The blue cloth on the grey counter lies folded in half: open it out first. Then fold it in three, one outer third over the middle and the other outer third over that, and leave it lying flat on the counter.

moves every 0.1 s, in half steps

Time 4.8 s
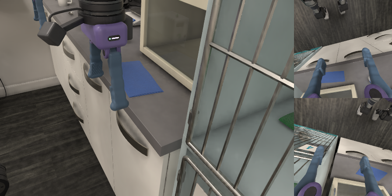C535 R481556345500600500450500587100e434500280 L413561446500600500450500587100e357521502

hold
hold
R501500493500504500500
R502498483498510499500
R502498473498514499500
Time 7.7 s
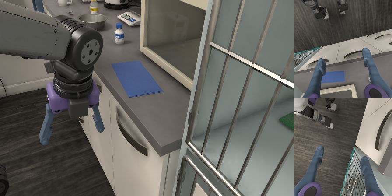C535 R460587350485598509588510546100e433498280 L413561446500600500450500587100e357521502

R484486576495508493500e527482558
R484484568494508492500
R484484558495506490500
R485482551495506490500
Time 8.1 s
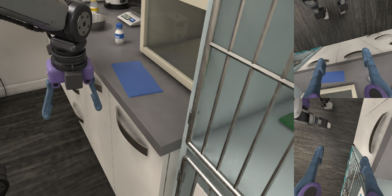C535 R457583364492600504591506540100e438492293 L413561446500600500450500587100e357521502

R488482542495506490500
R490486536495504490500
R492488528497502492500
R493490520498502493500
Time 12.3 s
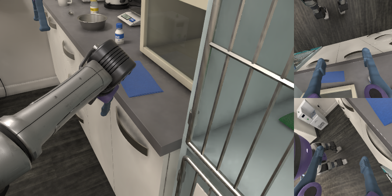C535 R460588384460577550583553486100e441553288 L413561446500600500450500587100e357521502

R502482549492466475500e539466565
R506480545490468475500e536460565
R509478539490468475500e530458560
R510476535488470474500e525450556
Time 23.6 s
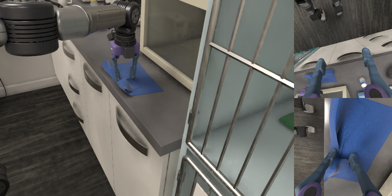C535 R482600432499600500592501540035e444534363 L404561462500600500450500587100e344523511

R487512463498490499500
R484512457498490499500
R481512457498490499500
R484512460498490499500
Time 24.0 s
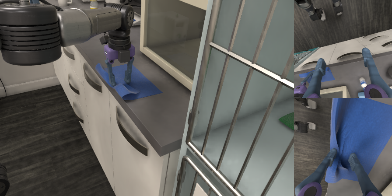C535 R478600424499600500588500547035e449533351 L404561462500600500450500587100e344523511

R486512464498492499500
R491512474498494499500
R498508487
hold
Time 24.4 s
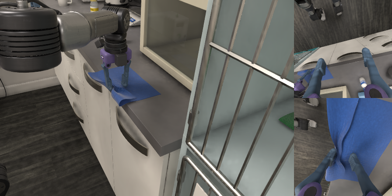C535 R476601420500600500587500550036e451533345 L404561462500600500450500587100e344523511

hold
hold
hold
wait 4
R494506495
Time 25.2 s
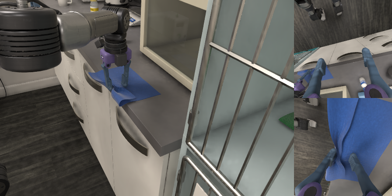C535 R476601420500600500587500550036e451532345 L404561462500600500450500587100e344523511

R488506490
R482506487
R481506486
R481506486
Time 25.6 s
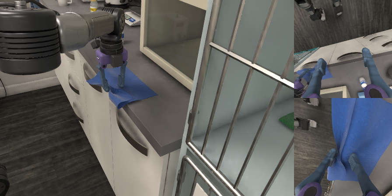C535 R473601418501600500587499550036e452532342 L404561462500600500450500587100e344523511

R484506488
R490506494
hold
hold
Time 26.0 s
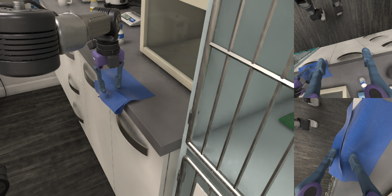C535 R471601417501600500587499550036e452532340 L404561462500600500450500587100e344523511

hold
hold
hold
hold
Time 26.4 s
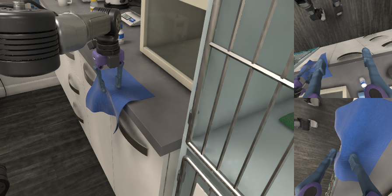C535 R471601417501600500587499550036e452532340 L404561462500600500450500587100e344523511

hold
hold
hold
hold
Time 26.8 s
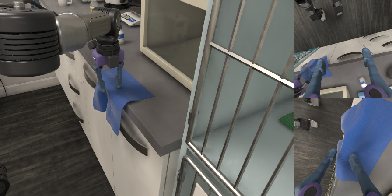C535 R471601417501600500587499550036e452532340 L404561462500600500450500587100e344523511

hold
hold
hold
hold
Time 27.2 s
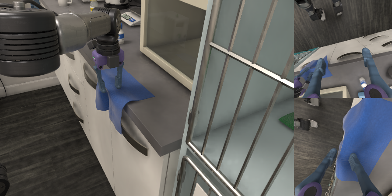C535 R471601417501600500587499550036e452532340 L404561462500600500450500587100e344523511

hold
hold
hold
hold
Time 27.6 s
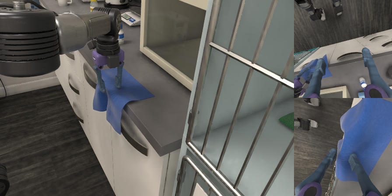C535 R471601417501600500587499550036e452532340 L404561462500600500450500587100e344523511

hold
hold
hold
hold
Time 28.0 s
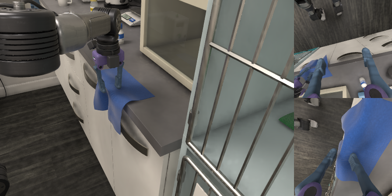C535 R471601417501600500587499550036e452532340 L404561462500600500450500587100e344523511

hold
hold
hold
hold
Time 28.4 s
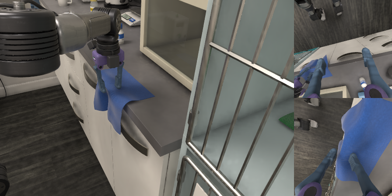C535 R471601417501600500587499550036e452532340 L404561462500600500450500587100e344523511

hold
hold
R503506500
R510506503
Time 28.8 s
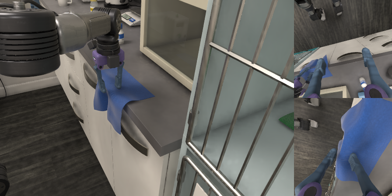C535 R472601417500600500587499550035e452532340 L404561462500600500450500587100e344523511

R522506508
R532506512
R542506507
R551506502500502500500
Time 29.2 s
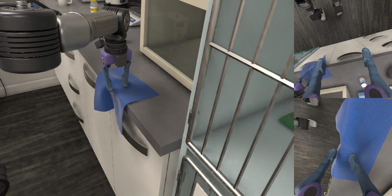C535 R478601419500600500587500550035e451533345 L404561462500600500450500587100e344523511

R561506497
R562506495500502500500
R561506494500504500500
R562506493
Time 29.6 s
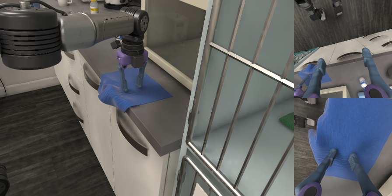C535 R490601418499600500587501548035e449534351 L404561462500600500450500587100e344523511

R556506496500502497500
R547504501501502496500
R534504503502502494500
R524504502501500493500
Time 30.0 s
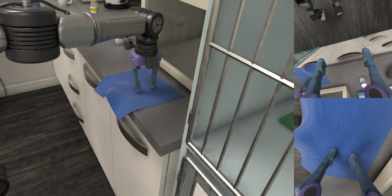C535 R500601418501600501588499547036e445536359 L404561462500600500450500587100e344523511

R516504500
R507504501501500496500
hold
hold
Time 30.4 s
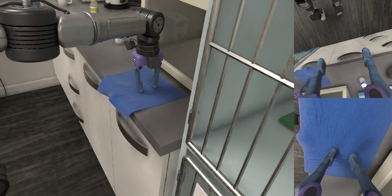C535 R501601419503600502588496548036e445536360 L404561462500600500450500587100e344523511

hold
hold
hold
hold
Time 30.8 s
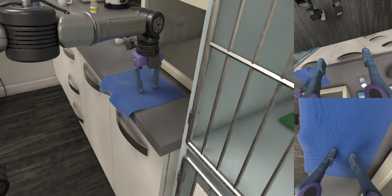C535 R501601419503600502588496548036e445536360 L404561462500600500450500587100e344523511

hold
hold
hold
hold
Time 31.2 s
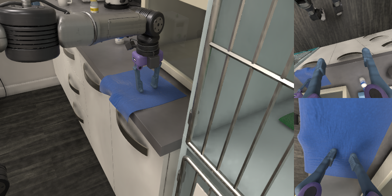C535 R501601419503600502588496548036e445536360 L404561462500600500450500587100e344523511

hold
hold
hold
hold
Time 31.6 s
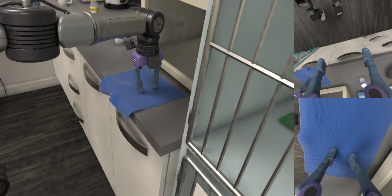C535 R501601419503600502588496548036e445536360 L404561462500600500450500587100e344523511

hold
hold
hold
R509506502503502497500
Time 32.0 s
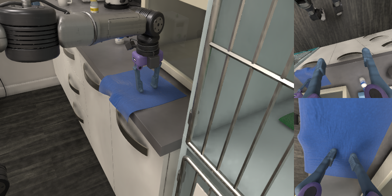C535 R501601419503600502588496548036e445536360 L404561462500600500450500587100e344523511

R515506507502504494500
R521506510503506490500
R524504512506506487500
R524504512506506487500
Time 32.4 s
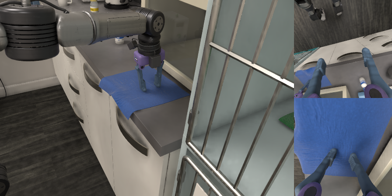C535 R505601421509600505589490544036e445536361 L404561462500600500450500587100e344523511

R524504512506506487500
R519504511505506488500
R516506506504504493500
hold
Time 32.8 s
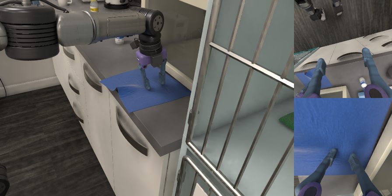C535 R508600423516598507590483541036e444536362 L404561462500600500450500587100e344523511

hold
hold
R498508499500502500500
R494508495497502503500
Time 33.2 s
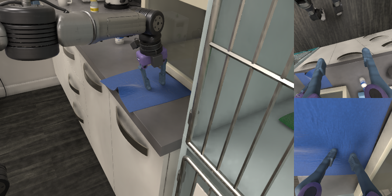C535 R508600422515599507590483540035e445536361 L404561462500600500450500587100e344523511

R490508494498500506500
R488508492498500506500
R491508492498500506500
R492508493
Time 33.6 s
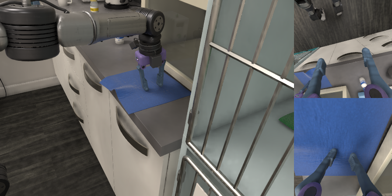C535 R506600421511599505591488541035e445536361 L404561462500600500450500587100e344523511

R494508498499500502500
hold
hold
hold
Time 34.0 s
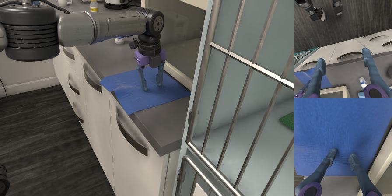C535 R505600421510599505591488541035e445536361 L404561462500600500450500587100e344523511

R496492499499498502500
R489480501498496506500
R467472511494494510500
R439476522493492515500
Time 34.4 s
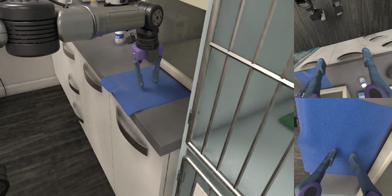C535 R500596423504600502589495544036e445534362 L404561462500600500450500587100e344523511

R420490529494490510500
R416506528498490506500
R436520522
R464528514499498502500
